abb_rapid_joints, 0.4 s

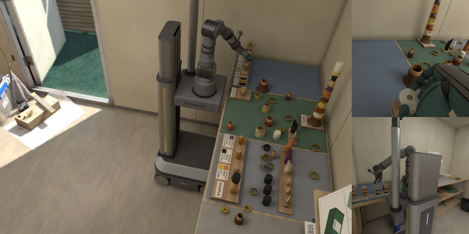R joints -88 -9 -14 137 -56 60 163, 281 257 139, 33 40 -85, 71 -71 -6, 16, tips 13 18 90, 14 57 92, 6 37 56. Torso joints 459. Base. Camera 268 -1530 1318, -18 69 -70, 97 25 1
MoveAbsJ [-87.7,-9.4,-14.1,136.7,-55.9,60.3,163.0], vmax, fine, tool0;
g_MoveTo 15.9;
Set_thumb [13.4,18.4,90.5];
Set_index [14.2,56.9,91.8];
Set_middle [5.6,36.9,56.1];
Set_torso [459.3];
Set_base [0.0,0.0,0.0];

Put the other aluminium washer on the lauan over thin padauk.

MoveAbsJ [-87.0,-6.1,-13.9,138.6,-57.9,56.7,167.3], vmax, fine, tool0;
g_MoveTo 12.9;
Set_thumb [13.1,19.4,89.8];
Set_index [14.5,53.4,90.7];
Set_middle [5.7,36.9,56.2];
Set_base [0.0,-0.1,0.0];
